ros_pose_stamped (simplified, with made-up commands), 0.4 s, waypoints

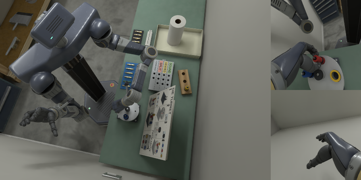R 350 -304 616, 82 -26 50, -52 -1 85, 96, tips 15 -12 123, 21 106 124, 4 106 125, -13 107 122, -28 104 102. L 371 -14 110, 1 0 -100, 59 80 1, 28, tips 15 -25 124, 24 -68 125, 7 -68 125, -10 -43 56, -22 -42 51. Base. Camera 700 -117 1271, -26 21 -94, 75 66 -6
right_pose: {position: {x: 0.3503, y: -0.3036, z: 0.6164}, orientation: {x: 0.424, y: 0.261, z: 0.570, w: 0.653}}
right_gripper: {position: 0.0960}
right_thumb: {thumb_x: 0.0149, thumb_y: -0.0121, thumb_z: 0.1231}
right_index: {index_x: 0.0211, index_y: 0.1057, index_z: 0.1242}
right_middle: {middle_x: 0.0040, middle_y: 0.1063, middle_z: 0.1253}
right_ring: {ring_x: -0.0125, ring_y: 0.1067, ring_z: 0.1216}
right_little: {little_x: -0.0281, little_y: 0.1044, little_z: 0.1022}
left_pose: {position: {x: 0.3715, y: -0.0144, z: 0.1098}, orientation: {x: 0.312, y: 0.950, z: 0.002, w: 0.002}}
left_gripper: {position: 0.0276}
left_thumb: {thumb_x: 0.0151, thumb_y: -0.0252, thumb_z: 0.1241}
left_index: {index_x: 0.0237, index_y: -0.0676, index_z: 0.1250}
left_middle: {middle_x: 0.0067, middle_y: -0.0680, middle_z: 0.1251}
left_ring: {ring_x: -0.0104, ring_y: -0.0428, ring_z: 0.0558}
left_little: {little_x: -0.0219, little_y: -0.0418, little_z: 0.0509}
base: {forward: 0.0000, left: 0.0000, turn_left: 0.000}

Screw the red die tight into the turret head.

right_pose: {position: {x: 0.3501, y: -0.3035, z: 0.6166}, orientation: {x: 0.424, y: 0.261, z: 0.570, w: 0.653}}
right_thumb: {thumb_x: 0.0149, thumb_y: -0.0120, thumb_z: 0.1231}
right_ring: {ring_x: -0.0126, ring_y: 0.1067, ring_z: 0.1216}
left_pose: {position: {x: 0.3706, y: -0.0146, z: 0.1103}, orientation: {x: -0.091, y: 0.996, z: 0.001, w: -0.001}}
left_gripper: {position: 0.0305}
left_thumb: {thumb_x: 0.0151, thumb_y: -0.0245, thumb_z: 0.1241}
left_index: {index_x: 0.0237, index_y: -0.0700, index_z: 0.1250}
left_middle: {middle_x: 0.0067, middle_y: -0.0694, middle_z: 0.1251}
left_ring: {ring_x: -0.0103, ring_y: -0.0405, ring_z: 0.0613}
left_little: {little_x: -0.0208, little_y: -0.0386, little_z: 0.0567}
base: {forward: 0.0000, left: -0.0001, turn_left: 0.000}
